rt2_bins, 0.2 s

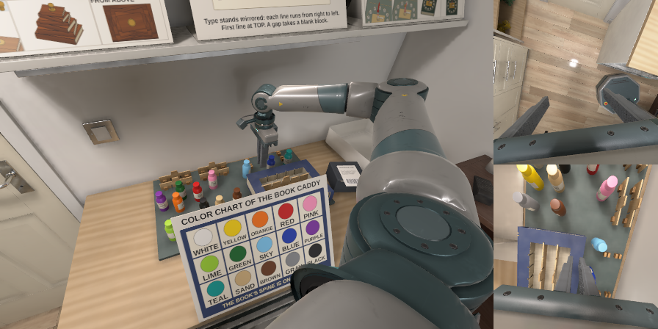R 521 -549 135, -1 0 -100, 91 -42 -1, 14. L 437 545 332, 0 0 -100, 0 -100 0, 128. Base. Head -45 42. Camera 114 -59 696, 52 -53 -67, -71 -71 0

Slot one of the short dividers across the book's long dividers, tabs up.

0 159 148 128 128 128 128 227 128 128 128 128 128 128 0 128 128 128 128 128
